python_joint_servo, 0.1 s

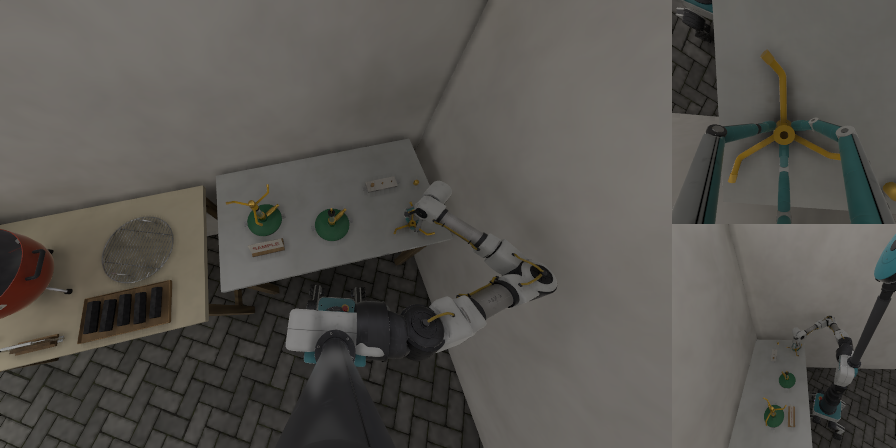R joints 70 70 -81 121 77 -84 60, 489 -343 21, 0 0 -100, 99 -14 0, 26, tips 0 -20 199, 17 9 199, -17 10 199. Torso joints 330. Base. Camera 77 -6 1029, 36 3 -93, 6 -100 -1
arm.servo_j([1.230, 1.214, -1.410, 2.108, 1.340, -1.466, 1.040])
arm.gripper.move(0.026)
arm.move_thumb(0.000, -0.020, 0.199)
arm.move_index(0.017, 0.009, 0.199)
arm.move_middle(-0.017, 0.010, 0.199)
torso.move(0.330)
base.move(0.000, 0.000, 0.000)

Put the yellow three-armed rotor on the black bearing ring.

arm.servo_j([1.257, 1.223, -1.388, 2.124, 1.373, -1.502, 1.041])
arm.gripper.move(0.011)
arm.move_thumb(0.000, -0.012, 0.196)
arm.move_index(0.005, 0.003, 0.195)
arm.move_middle(-0.006, 0.003, 0.195)
